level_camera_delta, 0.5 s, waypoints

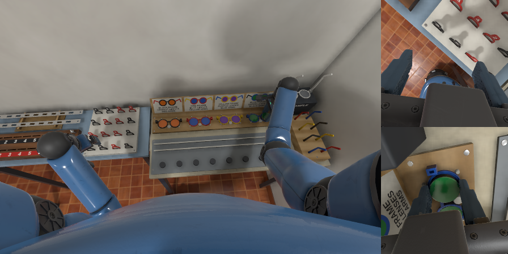R 402 769 483, 0 100 0, 7 0 -100, 45. L -420 645 248, -22 93 31, 81 0 58, 94. Base. Camera 801, 0 88 47, 100 0 0

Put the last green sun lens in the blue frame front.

R500509500500500500515 L500500500 B500500500
